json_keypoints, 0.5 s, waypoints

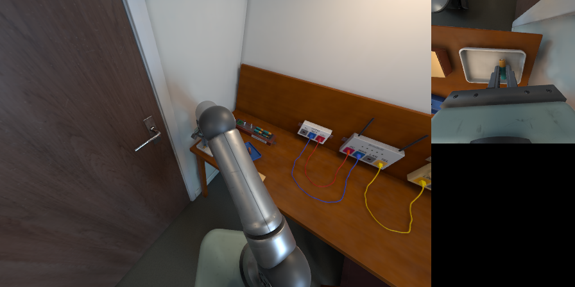R 597 279 780, 0 0 -100, 39 92 0, 12. Camera 11 158 1459, 66 7 -75, 10 -99 0
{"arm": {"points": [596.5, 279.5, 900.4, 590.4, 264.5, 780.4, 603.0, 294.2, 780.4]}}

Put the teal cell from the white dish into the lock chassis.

{"arm": {"points": [596.5, 279.0, 938.4, 592.8, 269.5, 818.4, 600.8, 288.2, 818.4]}}
